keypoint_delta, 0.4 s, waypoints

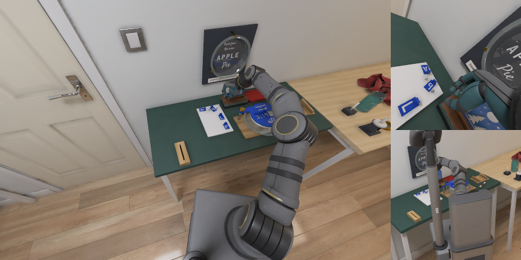R 174 538 630, -1 100 1, -57 -2 82, 15, tips 12 25 104, 20 53 106, 5 54 105. Base. Camera 1461, 0 80 60, 100 0 0

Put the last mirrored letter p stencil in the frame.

R425560530505500494500501502t500500500i500501500m500500500 B500500500
